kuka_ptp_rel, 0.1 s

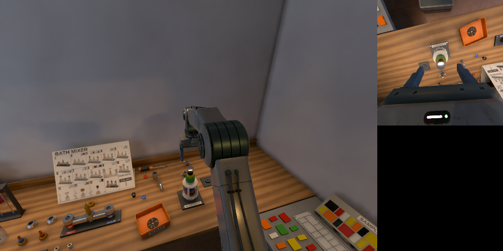R joints -2 36 -2 73 2 71 -1, 658 11 332, 1 0 -100, -2 100 0, 85. Torso joints 595. Base. Camera 14 135 838, 88 -15 -45, -16 -99 0

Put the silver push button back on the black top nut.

END
